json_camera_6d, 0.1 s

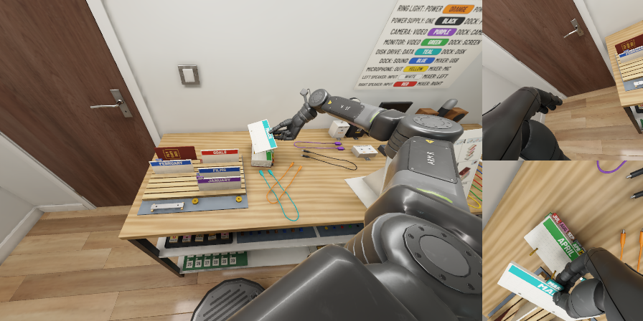R 136 -122 712, -95 27 15, 27 52 81, 0, tips 15 40 124, 23 54 125, 7 55 125, -10 43 56, -22 42 51. L -430 83 56, -2 70 71, 49 62 -61, 96, tips 15 12 123, 21 -106 124, 4 -106 125, -13 -107 122, -28 -104 102. Base. Head -30 44. Camera 581, 1 -70 -71
{"right": {"position": [0.136, -0.122, 0.712], "rotation": [-0.138, -0.813, 0.566, 0.273, 0.518, 0.810], "gripper": 0.000, "thumb": [0.015, 0.040, 0.124], "index": [0.023, 0.054, 0.125], "middle": [0.007, 0.055, 0.125], "ring": [-0.010, 0.043, 0.056], "little": [-0.022, 0.042, 0.051]}, "left": {"position": [-0.430, 0.083, 0.056], "rotation": [0.869, -0.342, 0.358, 0.495, 0.623, -0.605], "gripper": 0.096, "thumb": [0.015, 0.012, 0.123], "index": [0.021, -0.106, 0.124], "middle": [0.004, -0.106, 0.125], "ring": [-0.013, -0.107, 0.122], "little": [-0.028, -0.104, 0.102]}, "base": [0.000, 0.000, 0.000], "head": [-0.519, 0.766]}

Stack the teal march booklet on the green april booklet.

{"right": {"position": [0.172, -0.106, 0.746], "rotation": [-0.024, -0.766, 0.642, 0.196, 0.626, 0.754], "gripper": 0.000, "thumb": [0.017, 0.058, 0.118], "index": [0.022, 0.045, 0.122], "middle": [0.006, 0.048, 0.121], "ring": [-0.010, 0.043, 0.056], "little": [-0.021, 0.041, 0.052]}, "left": {"position": [-0.430, 0.083, 0.056], "rotation": [0.869, -0.342, 0.358, 0.495, 0.623, -0.606], "gripper": 0.096, "thumb": [0.015, 0.012, 0.123], "index": [0.021, -0.106, 0.124], "middle": [0.004, -0.106, 0.125], "ring": [-0.013, -0.107, 0.122], "little": [-0.028, -0.104, 0.102]}, "base": [0.000, 0.000, 0.000], "head": [-0.520, 0.766]}
